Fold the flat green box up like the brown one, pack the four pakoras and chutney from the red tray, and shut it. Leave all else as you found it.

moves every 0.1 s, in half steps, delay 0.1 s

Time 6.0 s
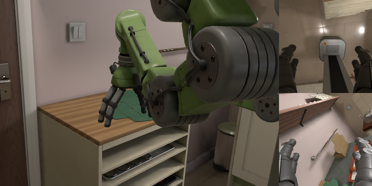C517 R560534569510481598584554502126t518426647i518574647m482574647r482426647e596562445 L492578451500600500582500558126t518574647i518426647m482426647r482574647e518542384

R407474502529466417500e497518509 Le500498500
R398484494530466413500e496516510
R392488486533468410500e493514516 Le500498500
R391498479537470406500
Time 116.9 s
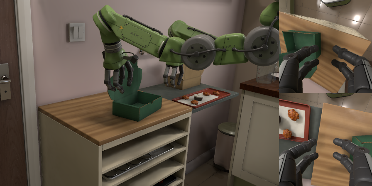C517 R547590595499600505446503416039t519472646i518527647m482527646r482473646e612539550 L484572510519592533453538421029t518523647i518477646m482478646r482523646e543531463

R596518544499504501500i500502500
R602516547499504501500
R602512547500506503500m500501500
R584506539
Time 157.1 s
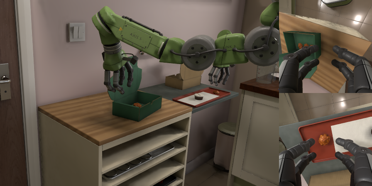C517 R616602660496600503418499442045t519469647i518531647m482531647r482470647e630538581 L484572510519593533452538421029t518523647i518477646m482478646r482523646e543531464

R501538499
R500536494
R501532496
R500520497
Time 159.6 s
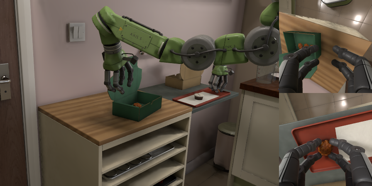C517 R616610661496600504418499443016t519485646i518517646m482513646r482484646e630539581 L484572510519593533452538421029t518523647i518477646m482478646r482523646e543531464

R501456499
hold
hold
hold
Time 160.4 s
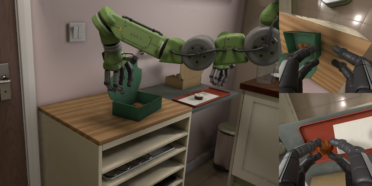C517 R616603661496600504418499442016t519485646i518517646m482513646r482484646e630538581 L484572510519593533452538421029t518523647i518477646m482478646r482523646e543531464

R432472430500492500500
R427472423500492500500
R426472421500492500500
R426474424499492499500
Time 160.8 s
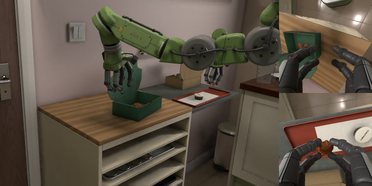C517 R601597646496600504422500438016t519485646i518517646m482513646r482484646e626540568 L484572510519593533452538421029t518523647i518477646m482478646r482523646e543531464

R426476424497492500500e482502461
R426478424499492501500e485504464
R426482424499492501500
R426482424497492500500
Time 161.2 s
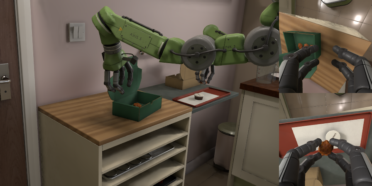C517 R587593632497600504425500434016t519485646i518517646m482513646r482484646e624540561 L484572510519593533452538421029t518523647i518477646m482478646r482523646e543531464

R426484421497492500500
R426488421499492501500
R425490423499490501500
R425494423497490500500
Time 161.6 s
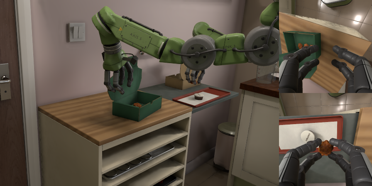C517 R570590616497600504429500430016t519485646i518517646m482513646r482484646e621539554 L484572510519593533452538421029t518523647i518477646m482478646r482523646e543531464

R425498423497492500500
R426498424499492501500
R426498424500492500500
R426498424500494500500
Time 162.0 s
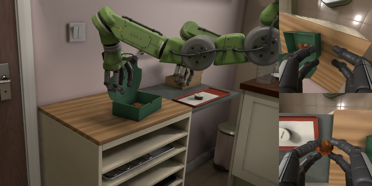C517 R551589597497600503434500424016t519485646i518517646m482513646r482484646e614537550 L484572510519593533452538421029t518523647i518477646m482478646r482523646e543531464

R426500424499494501500
R426500424499494501500
R425500423499494501500
R426498424499494501500
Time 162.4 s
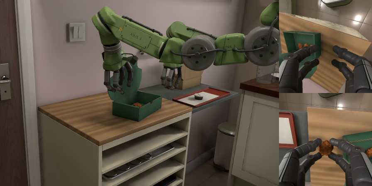C517 R534589580498600503438501422016t519485646i518517646m482513646r482484646e605535547 L484572510519593533452538421029t518523647i518477646m482478646r482523646e543531464

R426500424499492501500
R427500425499492501500e443492484 Le497498500
R427500425499492501500
R430500428499492501500
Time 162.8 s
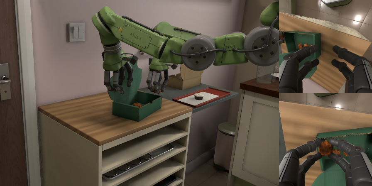C517 R519590566497600502442500419016t519485646i518517646m482513646r482484646e596533545 L484572510519593533452538421029t518523647i518477646m482478646r482523646e543530463

R438500435500492503500
R449502446500492503500
R467506463499492501500
R483512481499494501500
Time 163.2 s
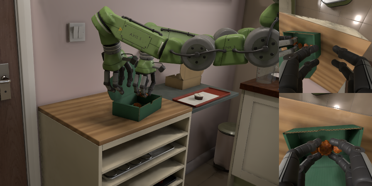C517 R505590552497600502447500415016t519485646i518517646m482513646r482484646e584529541 L484572510519593533452538421029t518523647i518477646m482478646r482523646e543530463

R496534493499496501500
R501568499
R504576501
R501550501501500501500
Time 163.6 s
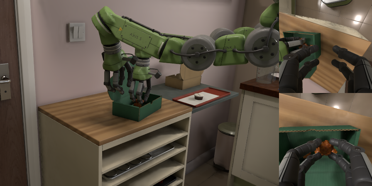C517 R502599549498600501450500414016t519485646i518517646m482513646r482484646e581530540 L484572510519593533452538421029t518523647i518477646m482478646r482523646e543530463

R503528500
R503520500
R506516500t500504499i500494498m500494498r500507498
R504506501t500499500i500499500m500499500r500501500
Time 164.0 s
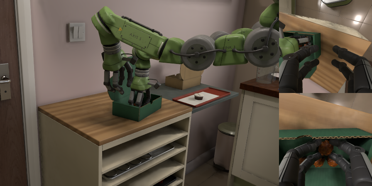C517 R502608549497600502450500414016t519485646i518517646m482513646r482484646e580533540 L484572510519593533452538421029t518523647i518477646m482478646r482523646e543530463

Ri500501500m500501500r500499500
Rt500498500i500502500m500502500r500498500
Rt500498500i500502500m500502500r500498500
Rt500497500i500503500m500503500r500498500
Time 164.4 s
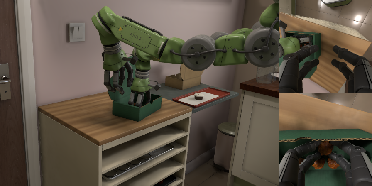C517 R502609549497600502450500414019t519483646i518518646m482515647r482482646e580533540 L484572510519593533452538421029t518523647i518477646m482478646r482523646e543530463

Rt500495500i500506500m500509500r500495500
Rm500508500r500496500
Rt500497500i500503500
Rt500498500
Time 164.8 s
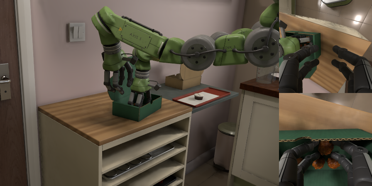C517 R502609549497600502450500414030t519478646i518524646m482523647r482477647e580533540 L484572510519593533452538421029t518523647i518477646m482478646r482523646e543530463

Rr500499500
hold
hold
R503476500
R503450500
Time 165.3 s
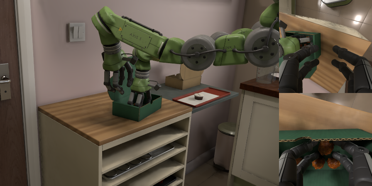C517 R502607549497600502450500414032t519476646i518524646m482524647r482476647e580533540 L484572510519593533453538421029t518523647i518477646m482478646r482523646e543530463

R503424500
R504414501t500498500i500502500m500502500r500498500
R510436507
R522470518500502500500t500497500i500503500m500503500r500497500
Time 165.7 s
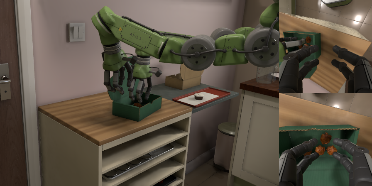C517 R502593549496600502450500414033t519475646i518525646m482525647r482475647e582529540 L484572510519593533452538421029t518523647i518477646m482478646r482523646e543530463

R539488537t500497500i500503500m500503500r500497500
R557492557i500503500m500503500r500497500
R568494568500502500500t500497500i500503500m500503500r500496500
R575494572t500497500i500503500m500503500
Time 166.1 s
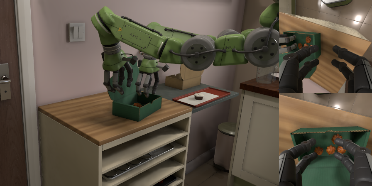C517 R511590558496600502449500414040t519472646i518528646m482528647r482472647e589531542 L484572510519592533453538421029t518523647i518477646m482478646r482523646e543530463

R577494573501502499500t500496500i500503500m500503500r500497500
R577496573i500503500m500503500r500497500e546520519 Le496498502
R574498573501502499500t500497500i500503500m500503500r500497500
R573500572i500503500m500503500r500497500
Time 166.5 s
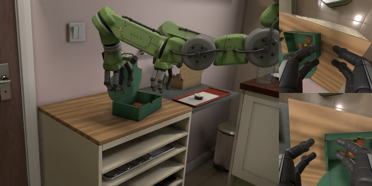C517 R528589574496600503448500415047t519468646i518531646m482531647r482469647e601535546 L484572510519593533452538421029t518523647i518477646m482478646r482523646e543530463

R574500573501502499500t500497500i500504500m500504500r500496500
R575500572r500497500
R575498572500502500500
R577500573500504500500
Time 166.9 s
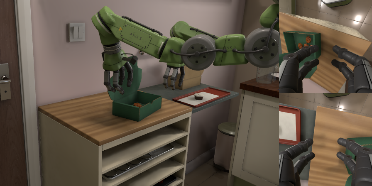C517 R544589590496600503447500415053t519465646i518535646m482535647r482465647e611538549 L484572510519593533453538421029t518523647i518477646m482478646r482523646e543530463

R575504572
R574506570501502499500
R573506572
R574508573501502499500
